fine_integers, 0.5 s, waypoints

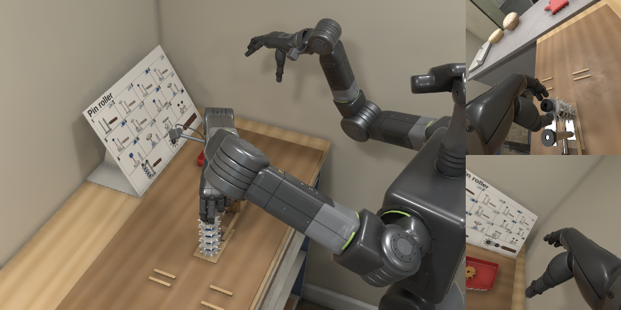R 598 -183 331, 38 -1 -92, 92 0 38, 96, tips 15 -12 123, 21 106 124, 4 106 125, -13 107 122, -28 104 102. L 456 229 161, 1 0 -100, 59 -81 0, 33, tips 15 -23 124, 24 -71 125, 6 -71 125, -10 -40 66, -22 -39 59. Base. Camera -148 914 1100, 47 -61 -64, -78 -62 1
59763,-18307,33084,20011,20041,3949,9600,1497,-1207,12305,2110,10567,12423,396,10635,12531,-1253,10671,12162,-2815,10437,10222,45613,22867,16050,29870,9694,153,3318,1485,-2264,12406,2378,-7078,12542,636,-7086,12495,-1007,-4010,6624,-2157,-3935,5923,0,0,0

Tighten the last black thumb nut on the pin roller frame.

59723,-18317,33080,20003,20040,3937,9600,1492,-1200,12307,2113,10562,12425,393,10631,12533,-1256,10666,12164,-2816,10434,10224,45627,22964,15983,29928,9498,88,2046,1485,-3164,12406,2378,-6078,12542,636,-6186,12495,-1013,-4008,6601,-2131,-3932,5903,-9,-4,-2
